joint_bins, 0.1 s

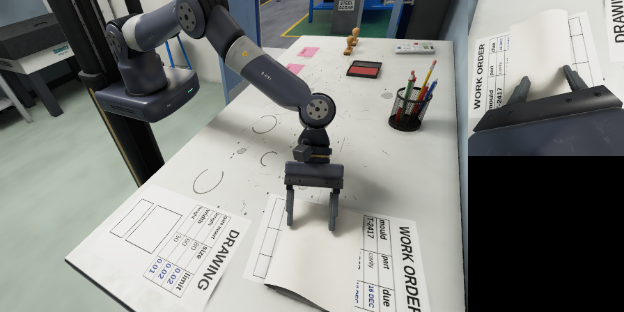R joints 10 81 35 -49 53 91, 739 -251 17, 21 -65 -74, -95 -30 0, 71. Torso joints 539. Camera 815 -578 480, -45 62 -64, 86 50 -12

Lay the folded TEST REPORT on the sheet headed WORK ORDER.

128 130 123 130 132 126 165 128
